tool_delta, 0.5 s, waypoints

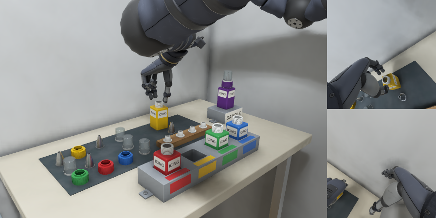R 35 60 957, 0 100 0, -70 0 72, 96, tips 15 -12 123, 21 106 124, 4 106 125, -13 107 122, -28 104 102. L -13 267 850, 0 100 0, 70 0 -71, 39, tips 15 -20 124, 24 -74 125, 6 -74 125, -10 -40 66, -21 -39 59. Camera 374, 0 34 94, 100 0 0

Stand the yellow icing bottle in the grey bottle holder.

R500500500 L500500517500500500483t500492500i500509500m500510500r500500499l500500500
